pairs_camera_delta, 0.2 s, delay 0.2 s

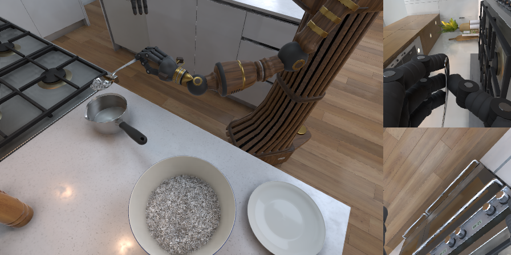R -229 -547 928, -2 61 79, 20 78 -60, 126, tips 0 -75 145, 23 74 147, 0 74 147, -23 74 147. L -182 -262 784, -87 -47 11, -25 64 73, 0, tips 0 8 144, 23 -8 146, 0 -6 146, -23 -5 146. Camera 598, 2 -61 -79

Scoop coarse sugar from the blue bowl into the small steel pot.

R: position x=+0 y=+0 z=-1 | L: position x=+0 y=-4 z=-4 rotation rx=+4.1 ry=+1.3 rz=-0.8 thumb thumb_x=+0 thumb_y=-26 thumb_z=-14 index index_x=+0 index_y=+25 index_z=-15 middle middle_x=+0 middle_y=+17 middle_z=-8 ring ring_x=+0 ring_y=+17 ring_z=-8
